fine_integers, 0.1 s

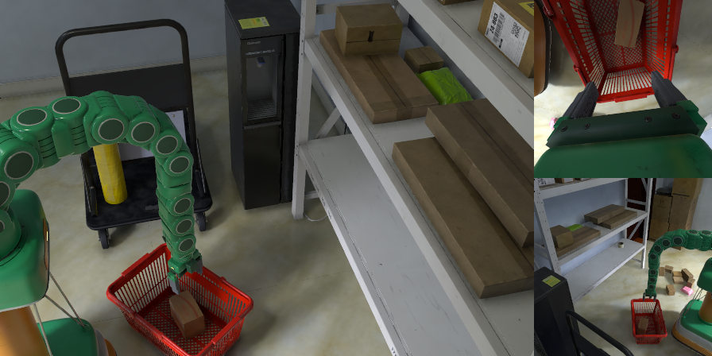R 520 183 367, 4 1 -100, 80 60 4, 94. Camera 439 -1120 1959, 19 72 -67, 97 -25 1
51980,18320,36689,13902,27847,468,9379

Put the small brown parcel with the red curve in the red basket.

52092,18425,37560,13907,27864,363,9379
